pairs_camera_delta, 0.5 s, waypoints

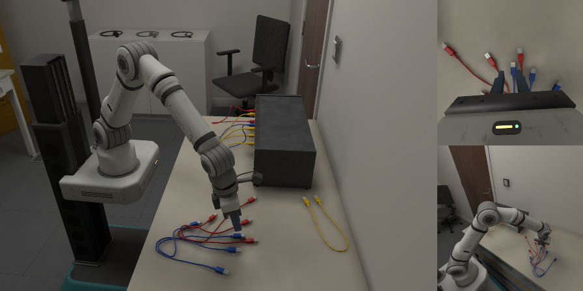R 52 221 988, 24 83 51, 7 51 -86, 25. Base. Camera 745, -1 -86 -51

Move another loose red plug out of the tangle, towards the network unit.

position x=+24 y=-41 z=+25 rotation rx=-1.1 ry=-22.2 rz=-9.9 | base forward=+0 left=+0 turn_left=+0.0
